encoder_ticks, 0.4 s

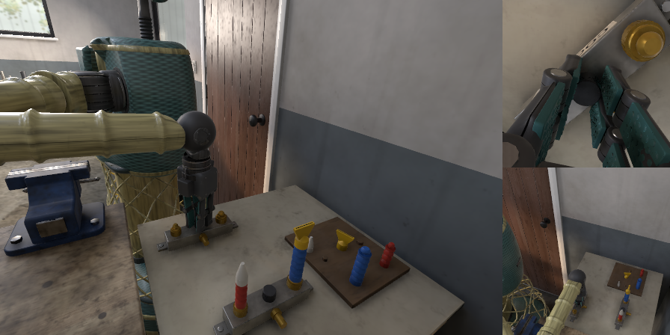R joints 93 50 84 128 89 86 -29, 570 -136 54, 0 0 -100, 96 28 0, 21. Torso joints 599. Base. Camera 1009 -400 434, -64 64 -41, 69 72 5
3107,2614,3000,3501,3062,3026,1723,21,599,0,0,2048

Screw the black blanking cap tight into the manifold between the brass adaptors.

3123,2612,2982,3500,3067,3014,2246,0,599,0,0,2048
